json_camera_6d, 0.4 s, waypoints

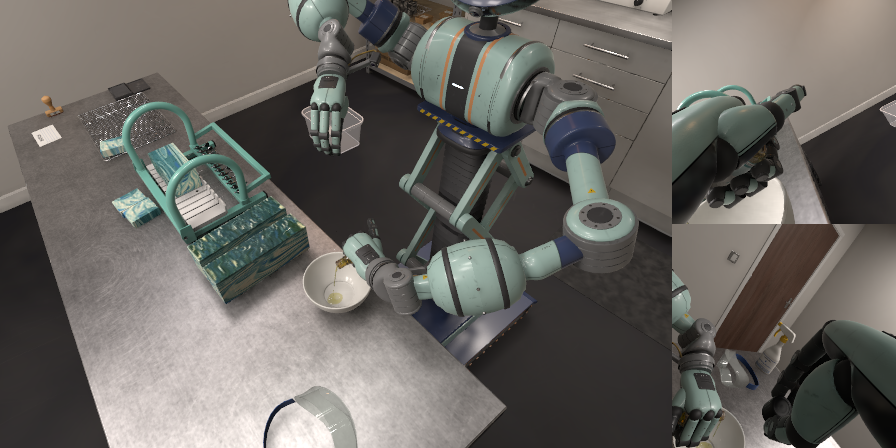R -3 -152 791, 1 93 37, -20 37 -91, 16, tips 15 27 125, 20 60 126, 4 57 126, -12 52 122. L 52 70 900, -10 24 96, 54 83 -15, 0, tips 69 -94 80, 22 -33 68, 5 -32 67, -12 -30 62. Camera 775, -7 -68 -73
{"right": {"position": [-0.003, -0.152, 0.791], "rotation": [0.980, 0.064, -0.187, -0.197, 0.370, -0.908], "gripper": 0.016, "thumb": [0.015, 0.027, 0.125], "index": [0.020, 0.060, 0.126], "middle": [0.004, 0.057, 0.126], "ring": [-0.012, 0.052, 0.122]}, "left": {"position": [0.052, 0.070, 0.900], "rotation": [0.837, -0.503, 0.216, 0.537, 0.830, -0.152], "gripper": 0.000, "thumb": [0.069, -0.094, 0.080], "index": [0.022, -0.033, 0.068], "middle": [0.005, -0.032, 0.067], "ring": [-0.012, -0.030, 0.062]}}

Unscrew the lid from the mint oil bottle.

{"right": {"position": [-0.003, -0.153, 0.791], "rotation": [0.980, 0.064, -0.187, -0.197, 0.369, -0.908], "gripper": 0.001, "thumb": [0.016, 0.042, 0.121], "index": [0.020, 0.049, 0.122], "middle": [0.004, 0.053, 0.124], "ring": [-0.012, 0.052, 0.122]}, "left": {"position": [0.058, 0.061, 0.897], "rotation": [0.785, -0.616, 0.061, 0.618, 0.773, -0.143], "gripper": 0.000, "thumb": [0.064, -0.096, 0.079], "index": [0.023, -0.037, 0.060], "middle": [0.006, -0.036, 0.059], "ring": [-0.012, -0.032, 0.056]}}
